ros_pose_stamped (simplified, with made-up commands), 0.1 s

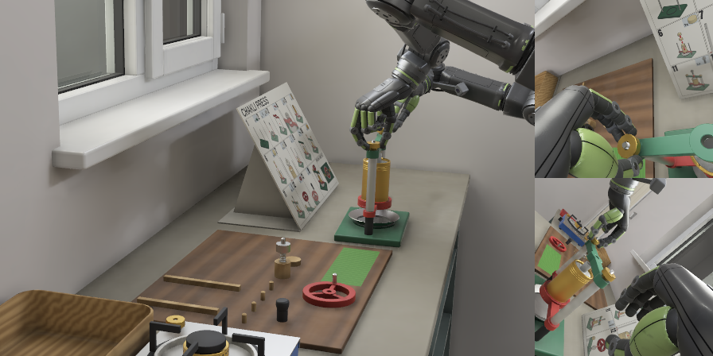R 553 -134 208, 11 59 -80, -15 80 58, 30, tips 15 25 124, 21 69 125, 4 70 125, -12 70 122, -28 72 109. L 457 132 216, -1 0 -100, -69 -72 1, 21, tips 16 -26 124, 24 -61 126, 7 -62 125, -10 -40 65, -21 -39 58. Base. Camera -393 1657 588, 57 -78 -25, -80 -60 2
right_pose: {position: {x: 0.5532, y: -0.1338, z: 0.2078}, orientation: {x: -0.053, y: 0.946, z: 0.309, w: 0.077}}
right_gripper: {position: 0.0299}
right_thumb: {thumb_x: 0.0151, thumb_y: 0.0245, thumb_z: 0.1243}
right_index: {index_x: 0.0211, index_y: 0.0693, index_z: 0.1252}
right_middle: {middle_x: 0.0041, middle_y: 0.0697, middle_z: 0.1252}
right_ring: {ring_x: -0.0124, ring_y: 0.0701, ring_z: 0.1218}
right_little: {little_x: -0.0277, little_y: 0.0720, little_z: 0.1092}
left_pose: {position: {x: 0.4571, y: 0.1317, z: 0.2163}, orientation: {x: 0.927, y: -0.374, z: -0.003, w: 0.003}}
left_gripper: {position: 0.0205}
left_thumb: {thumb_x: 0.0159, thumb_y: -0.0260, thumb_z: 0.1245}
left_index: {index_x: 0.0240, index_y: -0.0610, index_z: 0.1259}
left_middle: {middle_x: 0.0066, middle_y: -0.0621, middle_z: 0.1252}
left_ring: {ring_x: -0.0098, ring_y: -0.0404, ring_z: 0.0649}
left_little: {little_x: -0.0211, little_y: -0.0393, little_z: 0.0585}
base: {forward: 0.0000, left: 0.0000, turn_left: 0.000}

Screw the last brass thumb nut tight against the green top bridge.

right_pose: {position: {x: 0.5534, y: -0.1335, z: 0.2073}, orientation: {x: -0.053, y: 0.946, z: 0.309, w: 0.077}}
right_gripper: {position: 0.0304}
right_thumb: {thumb_x: 0.0151, thumb_y: 0.0247, thumb_z: 0.1243}
right_index: {index_x: 0.0212, index_y: 0.0700, index_z: 0.1250}
right_middle: {middle_x: 0.0044, middle_y: 0.0699, middle_z: 0.1250}
right_little: {little_x: -0.0277, little_y: 0.0719, little_z: 0.1092}
left_pose: {position: {x: 0.4585, y: 0.1318, z: 0.2162}, orientation: {x: 0.804, y: -0.595, z: -0.003, w: -0.003}}
left_gripper: {position: 0.0046}
left_thumb: {thumb_x: 0.0157, thumb_y: -0.0408, thumb_z: 0.1206}
left_index: {index_x: 0.0228, index_y: -0.0530, index_z: 0.1230}
left_middle: {middle_x: 0.0056, middle_y: -0.0565, middle_z: 0.1225}
left_ring: {ring_x: -0.0098, ring_y: -0.0404, ring_z: 0.0620}
left_little: {little_x: -0.0205, little_y: -0.0390, little_z: 0.0557}
base: {forward: -0.0002, left: -0.0001, turn_left: 0.000}
